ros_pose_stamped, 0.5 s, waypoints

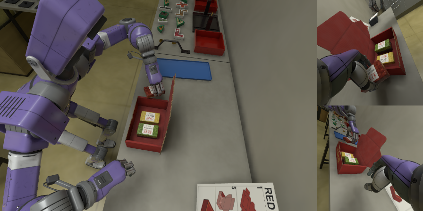R 403 -264 950, 17 22 -96, 60 75 27, 25, tips 15 27 125, 21 67 125, 4 67 125, -13 67 121. L 435 156 903, 12 4 -99, -52 85 -3, 56, tips 15 -11 125, 21 -81 125, 4 -82 125, -13 -81 122. Base. Camera 515 -350 1528, -5 55 -83, 98 18 6
right_pose: {position: {x: 0.4034, y: -0.2644, z: 0.9501}, orientation: {x: 0.328, y: 0.934, z: 0.131, w: 0.044}}
right_gripper: {position: 0.0249}
right_thumb: {thumb_x: 0.0146, thumb_y: 0.0268, thumb_z: 0.1246}
right_index: {index_x: 0.0211, index_y: 0.0667, index_z: 0.1251}
right_middle: {middle_x: 0.0041, middle_y: 0.0668, middle_z: 0.1253}
right_ring: {ring_x: -0.0127, ring_y: 0.0672, ring_z: 0.1214}
left_pose: {position: {x: 0.4345, y: 0.1557, z: 0.9033}, orientation: {x: -0.270, y: 0.961, z: 0.002, w: 0.065}}
left_gripper: {position: 0.0556}
left_thumb: {thumb_x: 0.0152, thumb_y: -0.0108, thumb_z: 0.1247}
left_index: {index_x: 0.0213, index_y: -0.0812, index_z: 0.1252}
left_middle: {middle_x: 0.0037, middle_y: -0.0815, middle_z: 0.1255}
left_ring: {ring_x: -0.0125, ring_y: -0.0812, ring_z: 0.1219}
base: {forward: 0.0000, left: 0.0000, turn_left: 0.000}

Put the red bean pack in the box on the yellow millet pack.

right_pose: {position: {x: 0.4034, y: -0.2645, z: 0.9499}, orientation: {x: 0.328, y: 0.934, z: 0.131, w: 0.044}}
right_gripper: {position: 0.0254}
right_thumb: {thumb_x: 0.0147, thumb_y: 0.0265, thumb_z: 0.1246}
right_index: {index_x: 0.0211, index_y: 0.0669, index_z: 0.1252}
right_middle: {middle_x: 0.0041, middle_y: 0.0670, middle_z: 0.1254}
left_pose: {position: {x: 0.4409, y: 0.0496, z: 0.8913}, orientation: {x: -0.033, y: 0.997, z: -0.016, w: 0.061}}
left_gripper: {position: 0.0406}
left_thumb: {thumb_x: 0.0156, thumb_y: -0.0225, thumb_z: 0.1237}
left_index: {index_x: 0.0211, index_y: -0.0739, index_z: 0.1248}
left_middle: {middle_x: 0.0038, middle_y: -0.0773, middle_z: 0.1247}
left_ring: {ring_x: -0.0124, ring_y: -0.0795, ring_z: 0.1218}
